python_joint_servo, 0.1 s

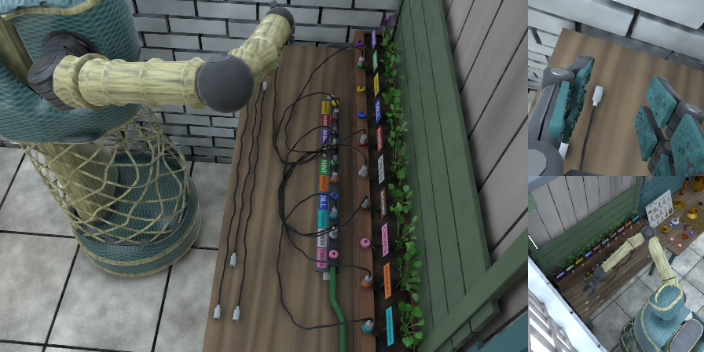R joints 115 23 63 115 115 25 -14, 622 185 178, 1 67 -74, 100 -2 0, 50. Torso joints 598. Base. Camera 649 -1117 1246, -3 57 -82, 100 6 0
arm.servo_j([2.005, 0.409, 1.091, 2.002, 2.010, 0.434, -0.245])
arm.gripper.move(0.050)
torso.move(0.598)
base.move(0.000, 0.000, 0.000)

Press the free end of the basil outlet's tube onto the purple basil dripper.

arm.servo_j([1.870, 0.438, 1.056, 2.028, 1.917, 0.172, -0.284])
torso.move(0.597)
